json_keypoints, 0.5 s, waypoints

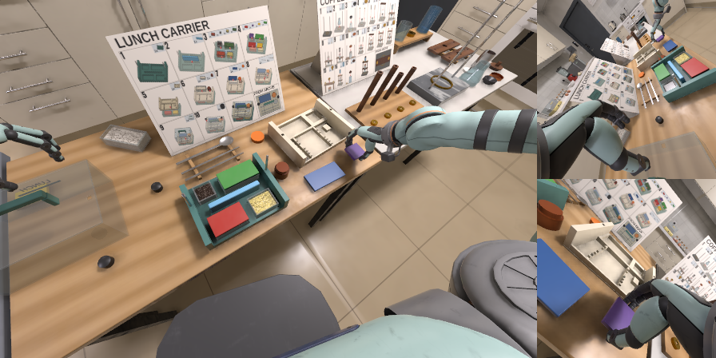R 466 -413 41, 0 0 -100, 97 24 0, 43, tips 13 11 104, 17 66 105, 3 67 105. L 450 276 213, 0 0 -100, -67 74 0, 57, tips 13 -4 105, 18 -74 105, 4 -74 105. Base. Camera 181 -23 507, 47 -19 -86, -28 -96 6
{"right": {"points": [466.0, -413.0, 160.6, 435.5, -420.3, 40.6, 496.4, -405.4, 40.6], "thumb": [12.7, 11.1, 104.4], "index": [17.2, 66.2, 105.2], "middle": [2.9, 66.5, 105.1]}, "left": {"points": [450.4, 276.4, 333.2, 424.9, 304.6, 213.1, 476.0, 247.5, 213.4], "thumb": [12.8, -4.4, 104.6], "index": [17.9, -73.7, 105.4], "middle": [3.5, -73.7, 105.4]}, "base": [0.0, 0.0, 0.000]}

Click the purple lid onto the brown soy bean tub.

{"right": {"points": [462.9, -348.9, 239.0, 439.7, -354.6, 119.0, 486.4, -343.1, 119.1], "thumb": [13.8, 31.4, 100.6], "index": [16.9, 53.1, 103.2], "middle": [3.2, 58.6, 103.4]}, "left": {"points": [450.1, 276.9, 333.4, 424.6, 304.8, 213.2, 475.7, 247.8, 213.5], "thumb": [12.7, -4.7, 104.6], "index": [17.9, -73.5, 105.4], "middle": [3.6, -73.9, 105.4]}, "base": [0.1, 0.1, 0.000]}
